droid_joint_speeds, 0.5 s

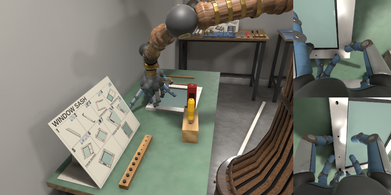R joints 20 78 -114 70 98 -70 -80, 697 -77 30, -23 3 -97, -60 78 17, 83, tips 0 -51 178, 52 0 179, 0 52 179, -51 0 178. L joints 20 83 -120 83 86 -59 13, 700 60 33, 0 0 -100, -61 79 1, 26, tips 0 24 168, 144 0 159, 0 -22 165, -145 0 158. Torso joints 467. Base. Camera 441 1148 653, 23 -86 -46, -97 -23 -6

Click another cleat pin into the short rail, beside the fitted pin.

[0.00, 0.00, 0.00, 0.00, 0.00, 0.00, 0.00, 0.57, 0.000, 0.000, 0.000, 0.000, 0.000, 0.000, 0.000, 0.000, 0.000, 0.000, 0.000, 0.000, 0.05, 0.05, -0.03, 0.09, 0.00, 0.02, 0.04, 0.87, 0.000, -0.007, -0.009, 0.000, 0.000, 0.000, 0.000, 0.000, 0.000, 0.000, 0.000, 0.000, 0.002, 0.000, 0.000, 0.002]
